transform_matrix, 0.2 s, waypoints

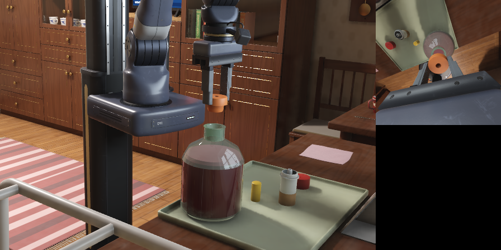R 534 -159 272, 0 1 -100, 11 -99 -1, 47. Base. Camera 1253 -870 490, -72 64 -27, 65 76 3
matrix: 0.994 0.106 0.002 0.534 0.106 -0.994 0.008 -0.159 0.003 -0.008 -1.000 0.272; gripper: 0.047
base: 0.000 0.000 0.000

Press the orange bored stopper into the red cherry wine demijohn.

matrix: 0.994 0.106 0.008 0.534 0.106 -0.994 0.006 -0.159 0.009 -0.005 -1.000 0.271; gripper: 0.037
